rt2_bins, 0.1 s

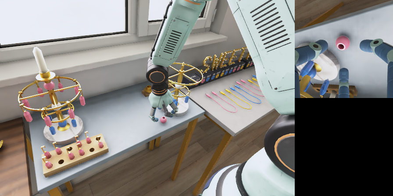R 378 -15 68, 5 -27 -96, 76 63 -14, 58, tips 0 -37 147, 32 18 146, -32 19 146. Base. Camera -16 363 574, 63 -46 -62, -54 -84 7

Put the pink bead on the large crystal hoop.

0 129 127 126 128 127 126 150 128 128 128 128 128 128 128 128 128 128 128 128
